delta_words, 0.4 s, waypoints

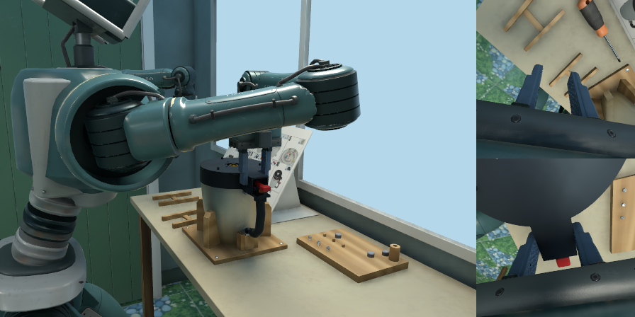R 40 234 869, 0 100 -1, 89 1 46, 43. L -164 221 1223, 0 100 1, 89 0 -45, 34. Base. Camera 1207, 0 21 98, 100 -1 0

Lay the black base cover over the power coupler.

R right 0 tipaway 0 open 15 B500500500
